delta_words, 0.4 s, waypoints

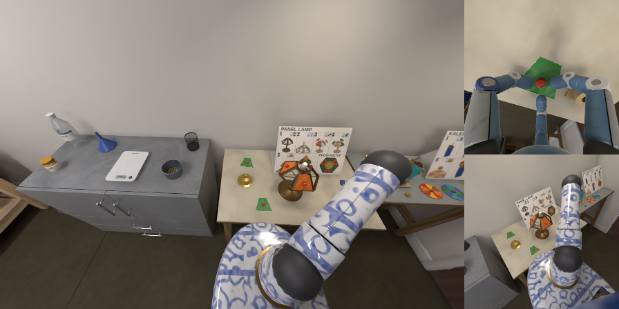R 596 808 331, -1 100 0, 99 1 -17, 30, tips 0 -23 133, 20 11 132, -20 11 132. Base. Camera 833, 0 75 66, 100 0 0

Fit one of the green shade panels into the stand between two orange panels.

R down 21 near 6 tipaway 0 open 1t500501500i500500500m501499500 B500500500
